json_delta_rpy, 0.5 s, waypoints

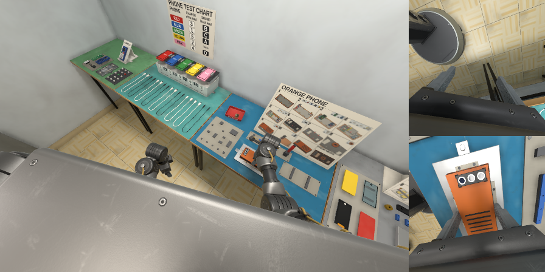R 505 -206 42, 0 0 -100, 93 -36 0, 75. L 309 287 63, 0 0 -100, 80 60 0, 94. Base. Camera 115 17 841, 50 13 -86, 26 -97 0

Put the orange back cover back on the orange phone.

{"right": {"position": {"x": -0.2, "y": -0.2, "z": -12.6}, "rotation": {"roll": -0.1, "pitch": -0.1, "yaw": -0.1}, "grip": 0.59}, "left": {"position": {"x": 0.0, "y": 0.2, "z": -0.1}}}
